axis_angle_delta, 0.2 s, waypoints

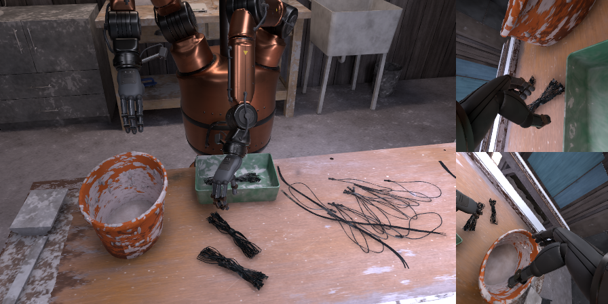R 518 -292 295, 0 0 -100, 100 0 0, 81, tips 13 -10 103, 18 89 104, 3 90 105, -11 90 102. L 587 -90 73, 18 15 -97, -73 68 -3, 56, tips 13 -5 104, 18 -73 105, 3 -74 105, -10 -73 103. Camera 1305 -195 720, -82 12 -57, 15 99 0

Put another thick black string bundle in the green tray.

right position: 0.0 0.0 0.0
left position: 3.2 -1.1 -0.6; rotation: 0.22 -0.17 -0.96 5.7; gripper: 5.6; thumb: 0.0 0.1 0.0; index: 0.0 0.0 0.0; middle: 0.0 0.0 -0.1; ring: 0.0 0.0 0.0
